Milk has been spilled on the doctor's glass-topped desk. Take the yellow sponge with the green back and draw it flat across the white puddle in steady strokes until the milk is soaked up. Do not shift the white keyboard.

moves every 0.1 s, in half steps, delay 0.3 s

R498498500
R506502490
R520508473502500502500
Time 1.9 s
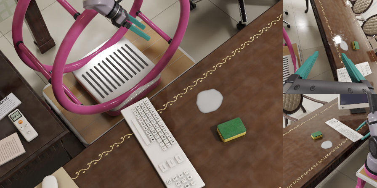C558 R472859545567573489524465409080e472727568

R538514450503500503500
R550516431505500503500
R557518417505502505500
R562518410505502505500
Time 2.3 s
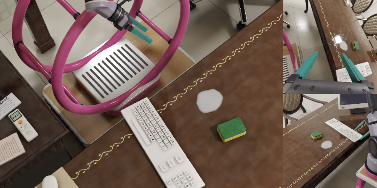C558 R474860541567574490524466409080e474728567

R565516409505502505500
R565516407505502505500
R565516407505502505500
R563516408505502505500
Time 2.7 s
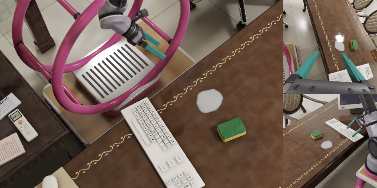C558 R487864524564576493525471408080e486733563

R563516408505502505500
R563516408503502505500
R563518408503502505500
R565520409505502505500
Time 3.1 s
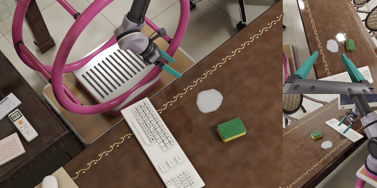C558 R501868505561579496525476406080e498742558

R563524410505502505500
R564528412505502505500
R564532414503502505500
R565538415503502505500
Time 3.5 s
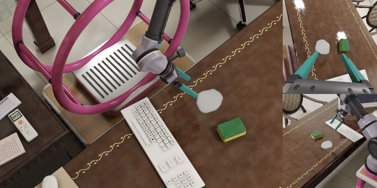C558 R515872486558582499525481405080e506754554

R561548425505502503500
R555558436505502503500
R541558456503502503500
R527550475
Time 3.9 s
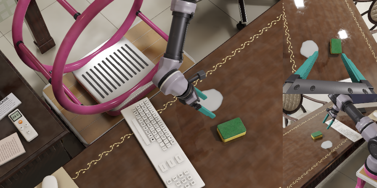C558 R529880468554584502525486404080e511772548

R510532491500502500500
hold
R498500498
hold
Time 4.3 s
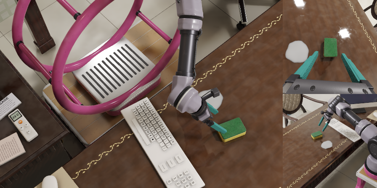C558 R537891460553585504525490404080e511791543

hold
R504506501
R517520502
R529536502
